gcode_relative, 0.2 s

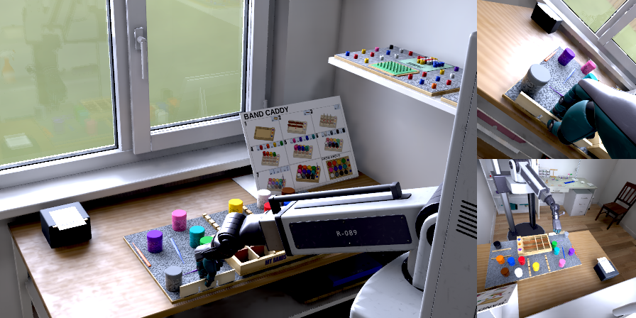R 619 104 39, 0 1 -100, 97 -25 0, 0, tips 15 40 122, 23 52 120, 7 52 122, -8 30 75, -18 31 67. Base. Camera -386 1013 1000, 64 -65 -41, -70 -71 3

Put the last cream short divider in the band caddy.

G91 G1 X-0.2 Y-0.3 Z1.0
M100 (thumb) 0.2 3.2 -2.6
M100 (index) -0.8 -1.6 -1.7
M100 (middle) -0.4 -3.2 -1.0
M100 (ring) 0.1 -0.8 -2.9
M100 (little) 1.7 0.1 -3.7
